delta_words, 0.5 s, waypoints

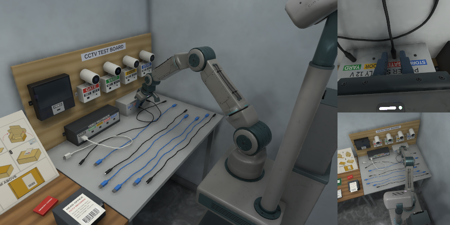R -162 664 1213, -40 87 28, -57 0 -82, 25. Base. Camera 717, 1 51 86, 100 -3 0

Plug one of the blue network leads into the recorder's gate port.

R right 45 up 22 away 6 tipnear 1 cw 16 tipright 1 B500500500
